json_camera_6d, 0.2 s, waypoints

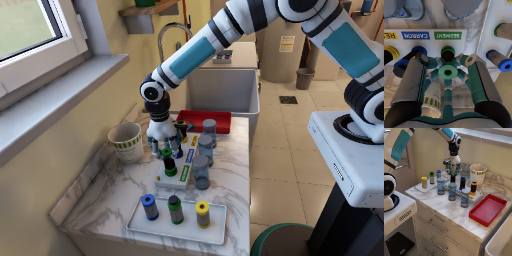R -88 86 775, 8 81 59, -91 30 -29, 33, tips 0 -24 145, 23 -7 145, 14 19 146, -14 20 146, -23 -8 146. Base. Camera 650, -8 -81 -59
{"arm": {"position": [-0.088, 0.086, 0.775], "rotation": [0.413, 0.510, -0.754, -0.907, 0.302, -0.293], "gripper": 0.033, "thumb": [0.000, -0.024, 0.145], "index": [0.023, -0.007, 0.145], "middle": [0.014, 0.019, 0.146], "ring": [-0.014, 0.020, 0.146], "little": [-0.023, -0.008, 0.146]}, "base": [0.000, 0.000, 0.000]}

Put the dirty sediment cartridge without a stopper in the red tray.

{"arm": {"position": [-0.091, 0.057, 0.756], "rotation": [0.413, 0.511, -0.754, -0.907, 0.302, -0.293], "gripper": 0.018, "thumb": [0.000, 0.005, 0.126], "index": [-0.016, 0.004, 0.114], "middle": [-0.011, -0.015, 0.112], "ring": [0.010, -0.014, 0.114], "little": [0.016, 0.006, 0.114]}, "base": [0.000, 0.000, 0.000]}
